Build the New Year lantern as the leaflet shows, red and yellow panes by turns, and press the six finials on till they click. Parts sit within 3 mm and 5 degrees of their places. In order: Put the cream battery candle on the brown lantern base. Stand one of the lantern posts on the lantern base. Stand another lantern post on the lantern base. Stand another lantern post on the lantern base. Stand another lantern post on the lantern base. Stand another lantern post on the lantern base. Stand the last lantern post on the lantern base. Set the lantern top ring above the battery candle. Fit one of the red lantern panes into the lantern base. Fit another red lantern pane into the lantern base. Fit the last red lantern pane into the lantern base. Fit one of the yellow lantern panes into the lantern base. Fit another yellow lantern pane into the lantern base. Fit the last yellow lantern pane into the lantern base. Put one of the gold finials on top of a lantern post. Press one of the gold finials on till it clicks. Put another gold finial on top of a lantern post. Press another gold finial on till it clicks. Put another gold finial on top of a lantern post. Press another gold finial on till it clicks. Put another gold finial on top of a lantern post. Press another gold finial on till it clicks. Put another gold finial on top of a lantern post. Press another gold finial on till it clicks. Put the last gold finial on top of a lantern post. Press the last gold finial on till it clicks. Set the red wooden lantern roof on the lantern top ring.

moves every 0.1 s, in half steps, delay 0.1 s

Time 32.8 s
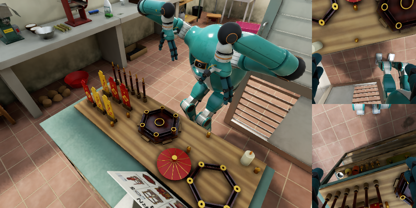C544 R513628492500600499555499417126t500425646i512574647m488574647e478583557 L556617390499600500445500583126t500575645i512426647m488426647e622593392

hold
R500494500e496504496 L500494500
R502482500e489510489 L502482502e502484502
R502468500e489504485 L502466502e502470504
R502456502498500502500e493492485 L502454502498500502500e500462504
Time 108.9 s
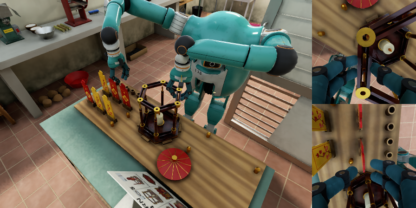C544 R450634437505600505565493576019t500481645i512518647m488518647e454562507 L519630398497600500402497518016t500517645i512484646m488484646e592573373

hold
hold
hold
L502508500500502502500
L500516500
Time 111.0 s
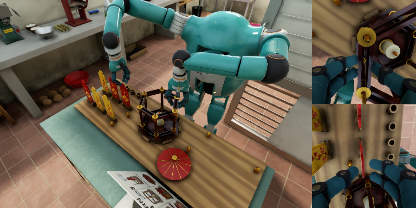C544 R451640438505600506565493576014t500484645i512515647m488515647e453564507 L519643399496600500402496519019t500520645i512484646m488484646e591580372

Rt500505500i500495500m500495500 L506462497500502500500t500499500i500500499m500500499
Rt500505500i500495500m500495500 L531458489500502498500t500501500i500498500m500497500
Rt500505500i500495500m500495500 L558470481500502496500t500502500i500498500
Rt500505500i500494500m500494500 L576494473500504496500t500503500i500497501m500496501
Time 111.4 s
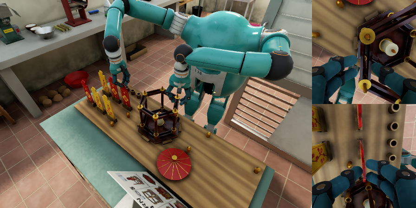C544 R451643438505600505565493576003t500490645i512510647m488510647e453565507 L521637398497600500402497520022t500520645i512481645m488482646e593577371

Rt500503499i500497499m500497499 L582522470500506496500i500497501
Rt500509495i500493496m500493496 L574550473501504494500
Rt500515492i500489494m500489494 L564566478501504494500e553526481
Rt500516491i500488494m500488494 L558576481499504494500
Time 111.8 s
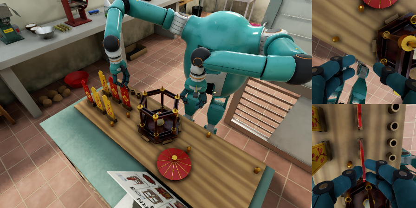C544 R451643438505600505565493576000t500491646i512508647m488508647e453565507 L540642391500600500403500523028t500523645i512478646m488478647e611580365

R500496500m500488494 L556578481500504496500t500501500
R500476500 L558580481500504496500
R500450498 L556578481500504496500
R502422498 L551572483500504496500
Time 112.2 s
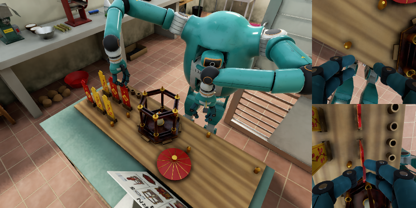C544 R451639438505600505565493576000t500492645i512508646m488508646e453564508 L552659387503600499404503526029t500524645i512478646m488478647e621588362

R506404495500502500500 L547566486498504496500
R519396488502514500500e513464493 L531552489
R534398481502526500500e515460485 L518536494500502498500
R546402474500530500500e516462478 L506518497
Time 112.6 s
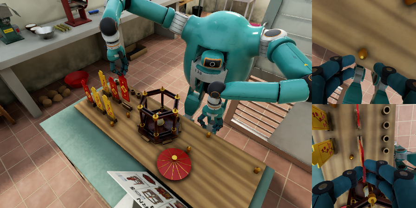C544 R453621437505600505568493573000t500492645i512508646m488508646e455559508 L560672384505600498404506528029t500524645i512478646m488478647e625593362

R549406469500532500500 L502508500
R551406469500534500500
R553410469500534500500
R563418464500536500500
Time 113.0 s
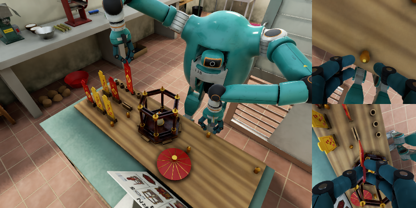C544 R465598430506600504585493551000t500492645i512508646m488508646e460549501 L561674384506600498404506529029t500524645i512478646m488478647e626594362

R572436457500536498500e532458453
R584464450500536498500e534460451
R594486447500536500500
R597500445500534500500
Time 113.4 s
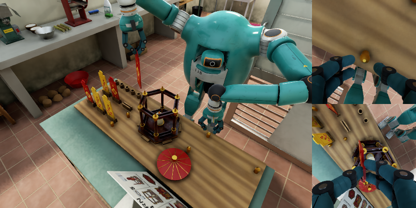C544 R479587422507600502595493530000t500492645i512508646m488508646e465542493 L561674384506600498404506529029t500524645i512478646m488478647e626594362

R597500445500534500500
R595502445500534498500
R595502445498534498500
R594504447498530500500e555476443
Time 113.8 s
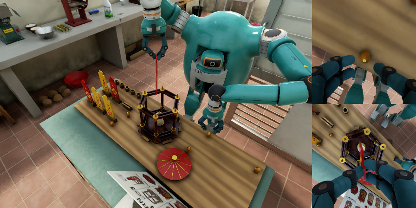C544 R500587410507600501600493505000t500492645i512508646m488508646e473537480 L561674384506600498404506529029t500524645i512478646m488478647e626594362

R586504452500526500500e556478449
R561506466500520498500
R532506481498514498500
R511504493498508500500
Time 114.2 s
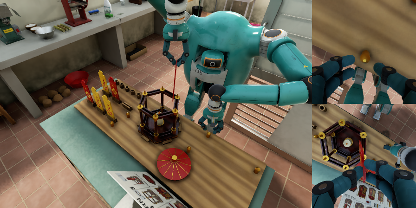C544 R518588400507600500599493485000t500492645i512508646m488508646e484533469 L561674384506600498404506529029t500524645i512478646m488478647e626594362

hold
hold
hold
R506506503
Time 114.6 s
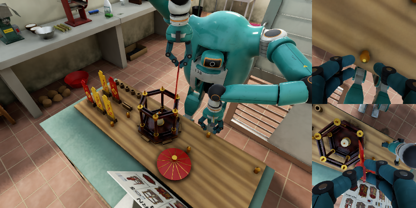C544 R520588399507600499598493481000t500492645i512508646m488508646e485533468 L561674384506600498404506529029t500524645i512478646m488478647e626594362

R513512507500498500500
R509516505
R504520502
R500528500
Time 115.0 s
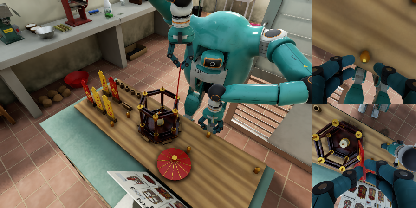C544 R521590400507600498598493482000t500492645i512508646m488508646e485533468 L561674384506600498404506529029t500524645i512478646m488478647e626594362

R500532500
R500534500t500515493i500487494m500488495
R498536500
R496550500500500498500
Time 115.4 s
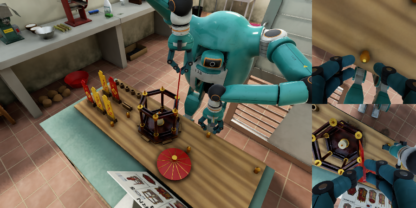C544 R521597400507600499598493482000t500492645i512508646m488508646e483534467 L561674384506600498404506529029t500524645i512478646m488478647e626594362

R494568499502500496500
R494590499502500496500
R496604500
R498602500
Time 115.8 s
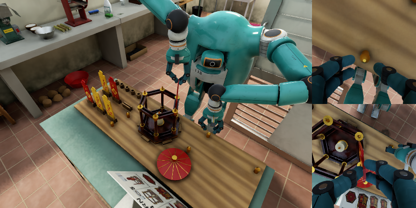C544 R520612400509600499598491482000t500492645i512508646m488508646e480540464 L561674384506600498404506529029t500524645i512478646m488478647e626594362

R498588500e494524480
R500568500
R500550502
R500538500
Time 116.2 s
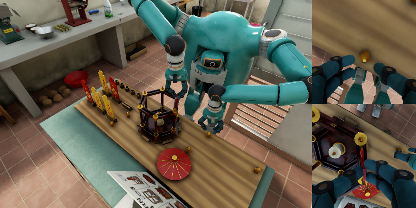C544 R520631400509600500598491482000t500492645i512508646m488508646e478546459 L561674384506600498404506529029t500524645i512478646m488478647e626595361

R500532500
R500520500
L500500500
hold
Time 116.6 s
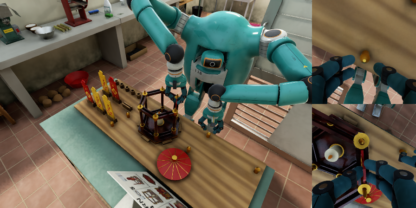C544 R520638400509600499598491482000t500492645i512508646m488508646e478549457 L561674384506600498404506529029t500524645i512478646m488478647e626594362

hold
Rt500511495i500490496m500491496
R500500500t500504499i500497499m500497499
Rt500499500i500501500m500501500
R500496500t500498500i500502500m500502500
R498478500t500497500i500503500m500503500
R496458502500498500500t500501500i500499500m500499500
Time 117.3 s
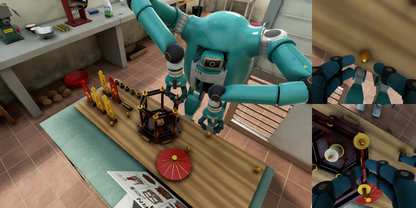C544 R520637400509600499598491482003t500490646i512510647m488510647e478548458 L561674384506600498404506529029t500524645i512478646m488478647e626594361

R477448514500490500500t500496500i500504500m500504500
R452450528500482500500t500492500i500507500m500507500
R428472545500476500500
R415496554500472500500
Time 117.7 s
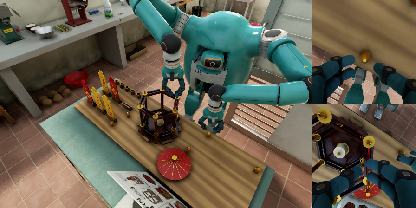C544 R515628403509600500599491489009t500487646i512513647m488513647e475545465 L561674384506600498404506529029t500524645i512478646m488478647e626594361

R407506559502470500500i500503500m500503500
R407506557502470502500t500499500
R407506557500468502500e463520574
R409506558500468502500e469518575
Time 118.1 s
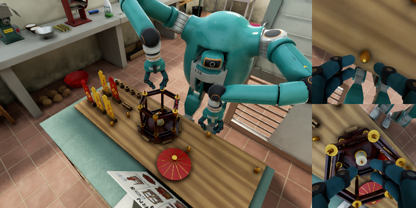C544 R495627415509600502599491511019t500481646i512518647m488518647e463550481 L561674384506600498404506529029t500524645i512478646m488478647e626594361

R409506558500470502500e475518575
R407508557500470500500
R407504557500468502500
R409510558502468502500
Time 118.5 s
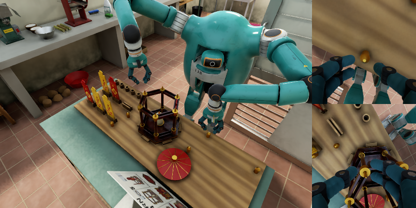C544 R475628427508600502594491534020t500481646i512518647m488518647e457554498 L561673384506600498404506529029t500524645i512478646m488478647e626594362

R407506557500468502500
R407506557500468502500
R409506558500468502500
R409504556500468502500
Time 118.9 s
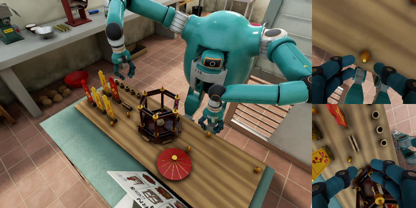C544 R455630440507600504583492555020t500481646i512518647m488518647e455560511 L561674384506600498404506529029t500524645i512478646m488478647e626594362

R413506554500472500500e503512534
R420508549500476500500e502506526
R445512535500480502500
R470512519500486502500
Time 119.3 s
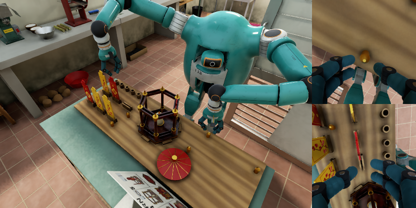C544 R434632452506600505569492572020t500481646i512518647m488518647e455563520 L561674384506600498404506529029t500524645i512478646m488478647e626594362

R487512507
hold
hold
hold
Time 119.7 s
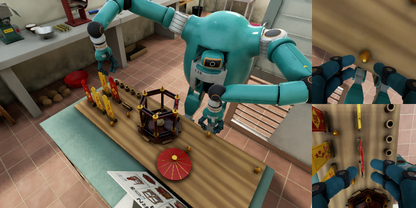C544 R432634454505600505565493575020t500481646i512518647m488518647e455564520 L561674384506600498404506529029t500524645i512478646m488478647e626594362

R502520500
R502540500t500504500i500495500m500496500
R500544500t500505500m500495500
R500536500t500505500i500495500m500495500
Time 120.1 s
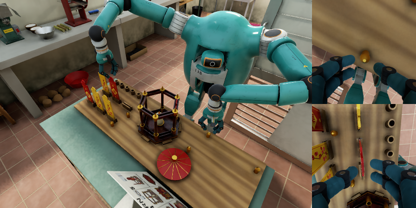C544 R432640454505600506565492575015t500484646i512515647m488516647e454565519 L561674384506600498404506529029t500524645i512478646m488478647e626594362

R500520500t500505500i500494500m500495500
Rt500505500i500495500m500495500
Rt500505500i500494500m500495500
R500500500t500505500i500494500m500494500
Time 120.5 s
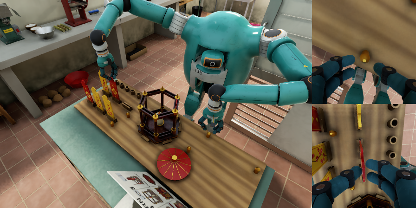C544 R432643454505600506565493575005t500489646i512510647m488511647e454565519 L561674384506600498404506529029t500524645i512478646m488478647e626594362

Rt500505500i500494500m500494500
Rt500503499i500497499m500498499
Rt500509495i500493496m500494496
Rt500515491i500489493m500490494
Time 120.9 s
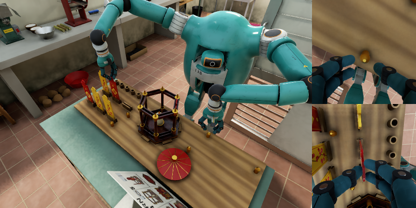C544 R432643454505600506565493575000t500491646i512508647m488508647e454565519 L561674384506600498404506529029t500524645i512478646m488478647e626594362

Rt500516491i500488493m500488494
R500496500i500487494
R500478500t500515493
R500454498
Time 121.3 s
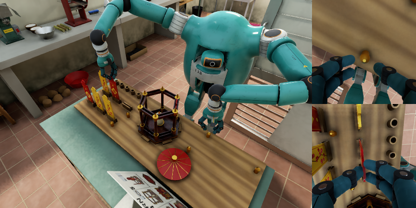C544 R432642454505600506565492575000t500492645i512507646m488508646e454565519 L561674384506600498404506529029t500524645i512478646m488478647e626594362

R502426496
R507408491
R524410472
R540424450e507470461
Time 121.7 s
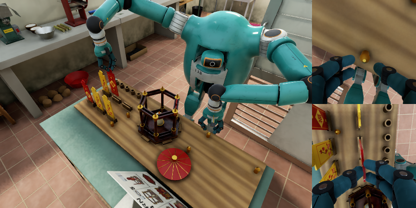C544 R433625452505600505565493575000t500492645i512507646m488508646e455563520 L561674384506600498404506529029t500524645i512478646m488478647e626594362

R552436433
R558442428
R560444426
R560444426
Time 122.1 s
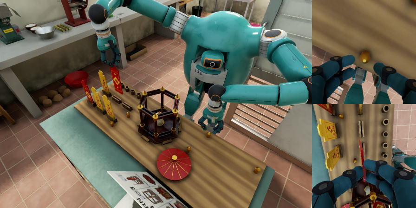C544 R445611438505600506565493575000t500492645i512507646m488508646e456557510 L561674384506600498404506529029t500524645i512478646m488478647e626594361

R560446428
R560446426e524466432
R560446426e530466431
R560446428e534468431
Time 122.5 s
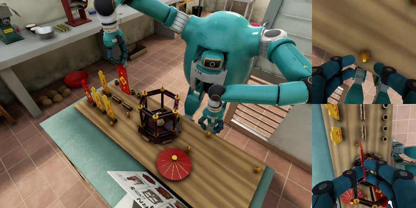C544 R459598421505600506565492575000t500492645i512507646m488508646e462548491 L561674384506600498404506529029t500524645i512478646m488478647e626594362

R560448426
R559452424
R563462422
R565478420
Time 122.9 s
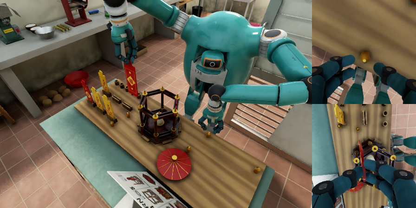C544 R471588406505600506565492575000t500492645i512507646m488508646e468544479 L561674384506600498404506529029t500524645i512478646m488478647e626594361

R565494422
R560504428
R543508446
R527508467
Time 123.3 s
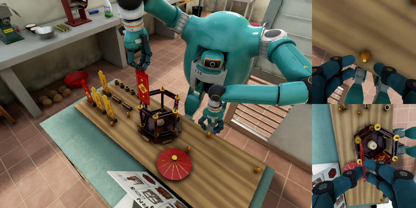C544 R484587390505600507565492575000t500492645i512507646m488508646e479544461 L561674384506600498404506529029t500524645i512478646m488478647e626594361

R511506485498500500500
hold
hold
hold
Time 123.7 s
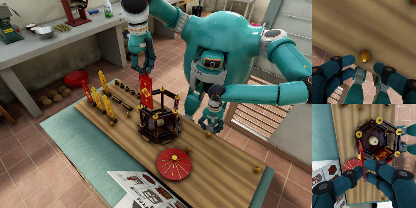C544 R487588387505600506565492575000t500492645i512507646m488508646e482545457 L561674384506600498404506529029t500524645i512478646m488478647e626594361

R500512502500502500500
R500526502500504500500
R500534502
R500534500e494502505
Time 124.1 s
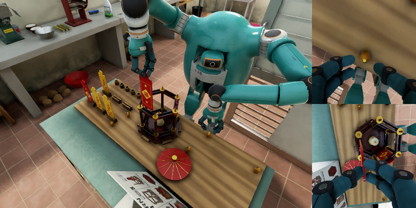C544 R487593388505600506567492574000t500492645i512507646m488508646e480546458 L561674384506600498404506529029t500524645i512478646m488478647e626594361

R500534500e494504503
R502534500
R500552498
R496570496502500498500
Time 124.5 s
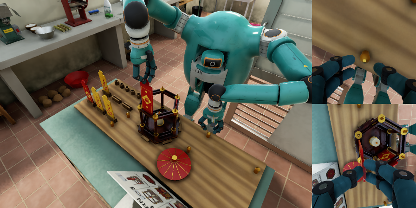C544 R487600387505600506567492574000t500492645i512507646m488508646e479547458 L561674384506600498404506529029t500524645i512478646m488478647e626594362

R496590498
R498602498
R498600500
R500590500
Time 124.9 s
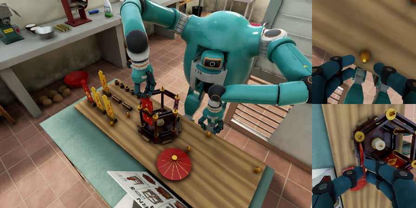C544 R486623387506600507566491574000t500492645i512507646m488508646e473557457 L561674384506600498404506529029t500524645i512478646m488478647e626594362

R500570500
R500552500
R500538500e499510494
R500532500
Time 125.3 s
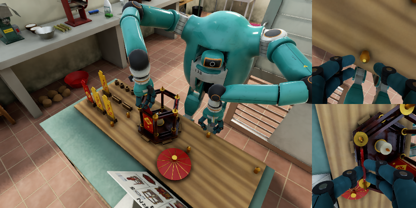C544 R486635387506600507567491574000t500492645i512507646m488508646e472561456 L561674384506600498404506529029t500524645i512478646m488478647e626594362

R500518500
hold
R500504500
hold
Rt500511494i500491496m500491496
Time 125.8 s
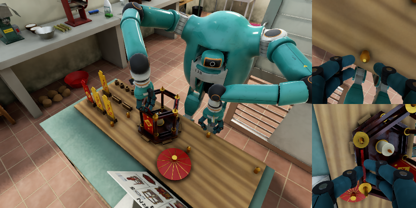C544 R486637387506600506567491574000t500492645i512507646m488508646e472562455 L561674384506600498404506529029t500524645i512478646m488478647e626594362

Rt500504498i500497499m500497499
R500502500t500499500i500501500m500501500
Rt500498500i500502500m500502500
R500498500t500497500i500503500m500503500
R500478500t500496500i500504500m500504500
R498456502t500493500i500506500m500506500
R485452511t500495500
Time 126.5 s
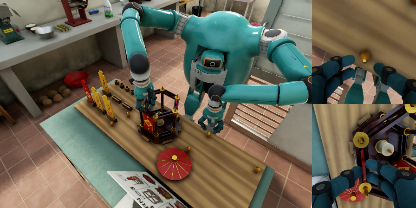C544 R486635387506600507567491574007t500488645i512511647m488512646e472560456 L561674384506600498404506529029t500524645i512478646m488478647e626594362

R466464523t500496500i500504500
R439486538t500497500i500504500m500503500
R420502551
R411508560
